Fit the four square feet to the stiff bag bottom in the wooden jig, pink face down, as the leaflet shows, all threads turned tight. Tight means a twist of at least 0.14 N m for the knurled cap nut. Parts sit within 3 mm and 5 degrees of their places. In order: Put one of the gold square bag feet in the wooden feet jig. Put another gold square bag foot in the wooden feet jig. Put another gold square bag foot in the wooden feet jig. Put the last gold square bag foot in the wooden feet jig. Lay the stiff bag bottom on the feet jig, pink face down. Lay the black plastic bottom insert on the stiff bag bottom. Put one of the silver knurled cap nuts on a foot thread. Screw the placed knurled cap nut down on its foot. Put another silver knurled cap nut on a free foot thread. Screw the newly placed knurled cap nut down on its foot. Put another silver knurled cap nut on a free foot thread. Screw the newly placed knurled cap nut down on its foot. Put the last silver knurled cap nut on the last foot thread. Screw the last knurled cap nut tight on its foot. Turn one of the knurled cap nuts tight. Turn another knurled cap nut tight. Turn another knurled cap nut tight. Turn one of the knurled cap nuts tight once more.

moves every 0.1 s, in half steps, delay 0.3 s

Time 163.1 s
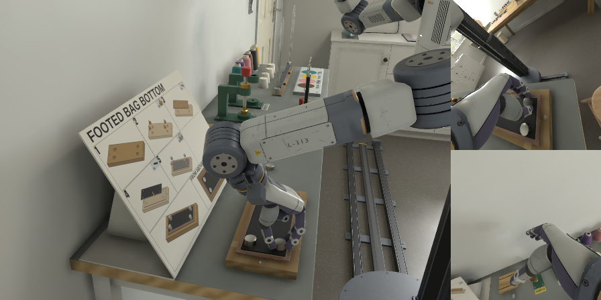C526 R528514598447557438429511570096t515488623i521606624m504606625r487607622l472604602e621547635 L526618399500600500404500472014t514467624i523439625m506437625r490457556l478458551e574542391

L501500498500396500500m500497500
L502502497500382500500t500502500e561500439
L502500497500378500500r500501501l500501501
L503498500502378501500t501501500r500501504
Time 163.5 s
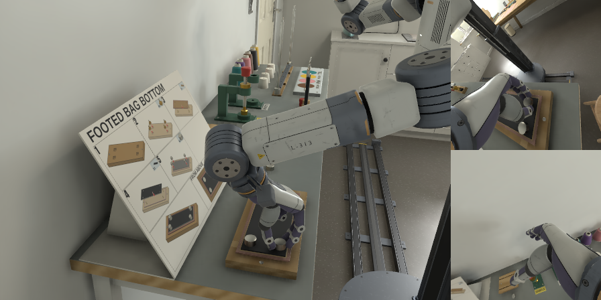C526 R527514599447557437429511570096t515488623i521606624m504606625r487607622l472604602e621547635 L525618400500600500412500452019t514470624i523437625m506435625r490457556l478458551e576541390

L503498500502380501500i500499500l501502505
L502500501500380503500r500501503l501501504e597466436
L502500501500386503500r501502504
L503500502502404501500t500501500l500500502
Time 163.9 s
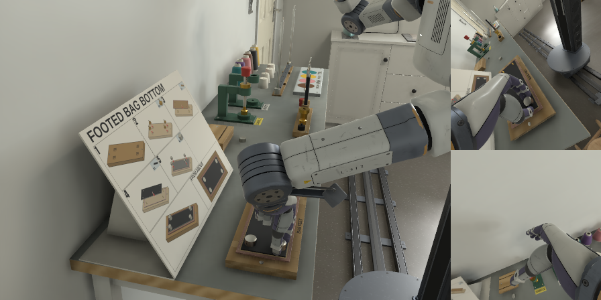C526 R527514598447557437429511570096t515488623i521606624m504606625r487607622l472604602e621547635 L526618399501600500479500402023t514472624i523435625m506434625r490458557l478459551e591541376

L502500501502420501500r500501503
L502502501499430502500m501500500r500500502l500500502e532474485
L502500501499440502500r500500502
L500498503502448501500l500500502
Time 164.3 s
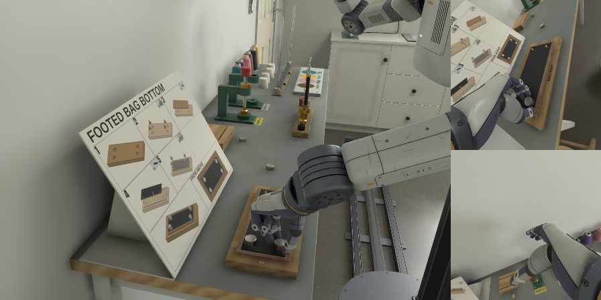C526 R528514598447557437429511570096t515488623i521606624m504606625r487607622l472604602e621547635 L526618399500600500548500412024t515472624i523434625m506434625r490460562l478460555e608534366

L500500503502452501500r500500502
L502500501500454500500r500499501l501501502
L500500500500454500500
L500500500500450500500
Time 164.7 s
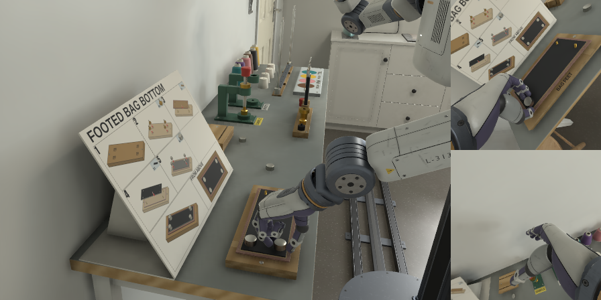C526 R528514598447557437429511570096t515488623i521606624m504606625r487607622l472604602e621547635 L526618399500600500585500448024t514473624i523434625m507434625r490461565l478460558e613530364

L498500499500446500500e493502502
L497500500500442500500
L497498500500442500500
L499500502500428500500
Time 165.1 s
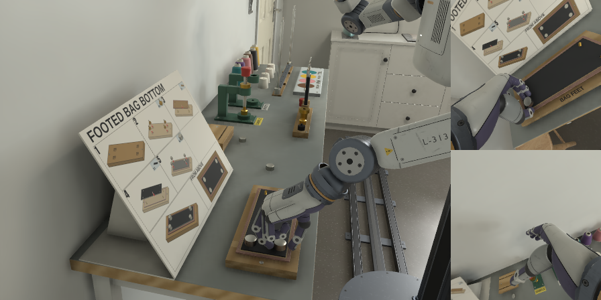C526 R528514598447557437429511570096t515488623i521606624m504606625r487607622l472604602e621547635 L526618400500600500598500479024t514473624i523434625m507434625r491460566l479461559e615530363

L497500500500404500500
L497500500500386500500
L497500500500380500500e421536542
L497502500498380499500
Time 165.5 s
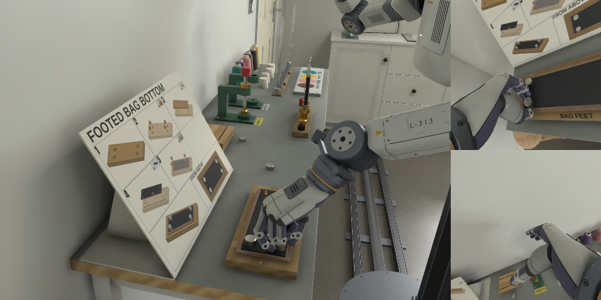C526 R528514598447557437429511570096t515488623i521606624m504606625r487607622l472604602e621547635 L526618400500600500597500523024t514473624i523434625m507434625r491460566l479461559e612532364

L499500502498380499500
L502502501498378499500e424538560
L500502500500378497500
L499500502500404497500
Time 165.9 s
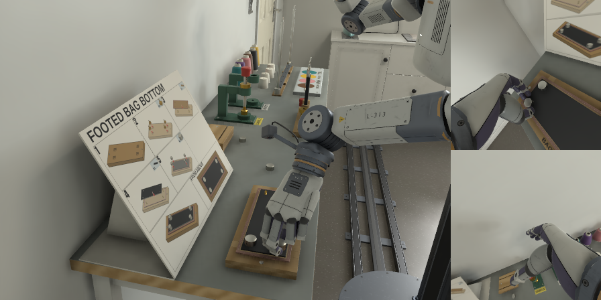C526 R528514598447557438429511570096t515488623i521606624m504606625r487607622l472604602e621547635 L525618400499600500548500587025t514473624i523434625m507434625r491460566l479461559e598539372

L500500503501452498500
L502500501501486498500
hold
hold
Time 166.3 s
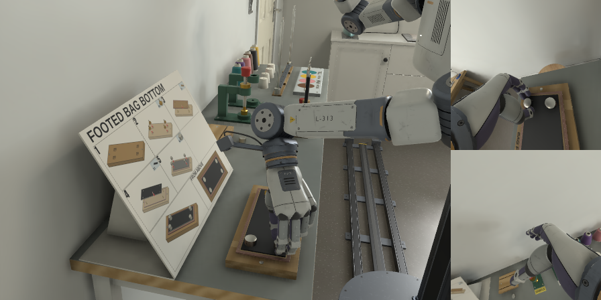C526 R527514598447557438429511570096t515488623i521606624m504606625r487607622l472604602e621547635 L525618400500600499470501595025t514473624i523434625m507434625r491460566l479461559e585546383

L499502502500504500500t501496500i500503500m500505500
L499502502500506500500
L500500500500512500500
L501500498500526500500t500497501i500503501m499500500
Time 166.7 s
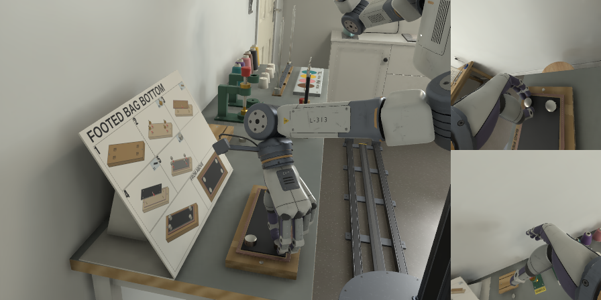C526 R528514598447557438429511570096t515488623i521606624m504606625r487607622l472604602e621547635 L526618400500600500464500593025t514473624i523434625m507434625r491460566l479461559e584547384

L501500498500562500500t500497499i500501500m499503499
L500500500500596500500t500493498i500502499m500504498r500500497l500500498e549468452
L503500500500614500500m500505498
L503498500502618501500t500493498l501500497
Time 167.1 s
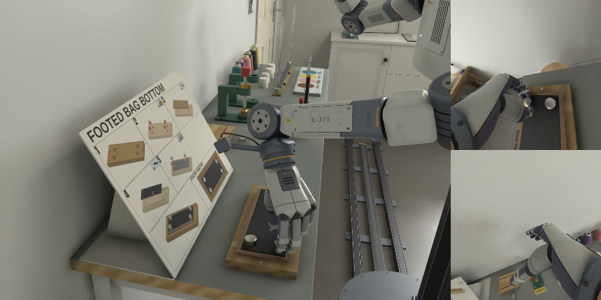C526 R527514598447557437429511570096t515488623i521606624m504606625r487607622l472604602e621547635 L525618400500600500474500596018t515470624i523437625m507437626r491460566l479461559e585546382

L501500498502618501500t500491497i499503499m500506498r499500497l501499497
L500498500502618501500t499489497i499504499e577458454
L500498500500616500500t499487496i499505499m500507497r500500497l500500498
L501498498502612501500t499486495m500508496r500500497l500500498
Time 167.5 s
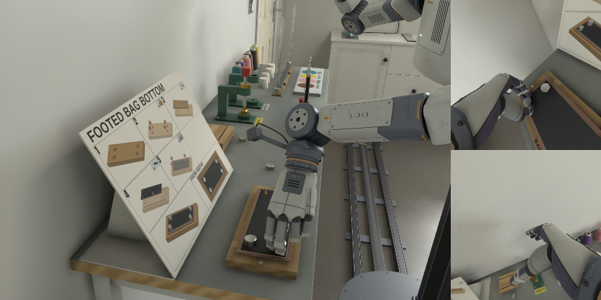C526 R528514598447557437429511570096t515488623i521606624m504606625r487607622l472604602e621547635 L526618400500600500547500588016t516468624i524438624m506438625r491460563l479461557e597540372

L500498497502590501500i499505498l500500498e537468483
L500498497502566501500t498485495i499507498m500510497r500499497l500499498
L498498499502552501500l500499498
L500500500502550501500t498488496i499506498m499509497
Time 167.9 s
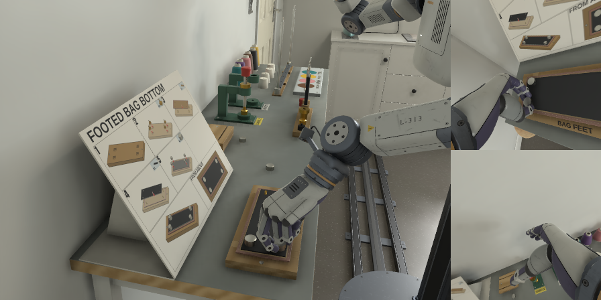C526 R528514598447557437429511570096t515488623i521606624m504606625r487607622l472604602e621547635 L526619400501600499597499524014t517467623i523438625m506438625r490460560l479461554e611532364

L500500500500550500500t498491498i500504499m499507497r500499499l500499499
L500500497500548500500i500503499l500499499
L500498497500546500500r499499499
L498498499500544500500r499499499
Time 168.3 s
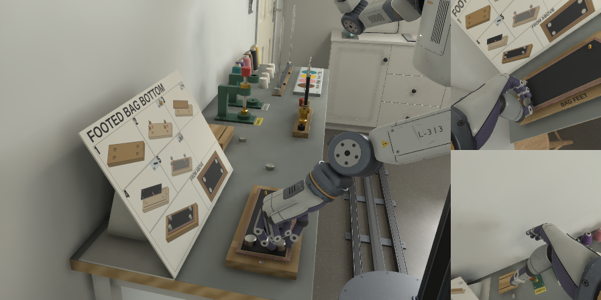C526 R527514598447557437429511570096t515488623i521606624m504606625r487607622l472604602e621547635 L526618400500600500598500481014t516467623i523439624m506438626r490459557l479459552e614529363

L500500500500546500500
L500500500500548500500t498489496i499504499r500499499e491520505
L500500500500560500500t498491497i499503500
L500500500500574500500t498490497
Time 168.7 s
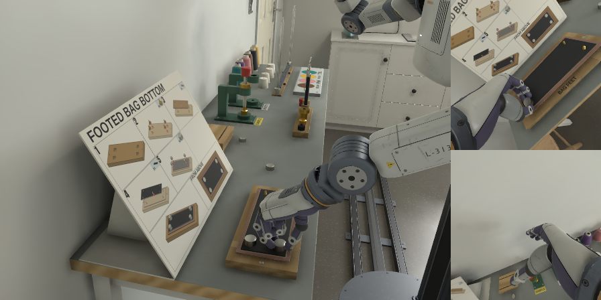C526 R528514598447557437429511570096t515488623i521606624m504606625r487607622l472604602e621547635 L526618399500600500587500450014t516468624i524439624m506438625r490458556l478458551e613528364

L497498500502586501500i499504499
L498500499500600500500
L498500499500614500500
L498500499500620500500t497491497i499503499m501506498
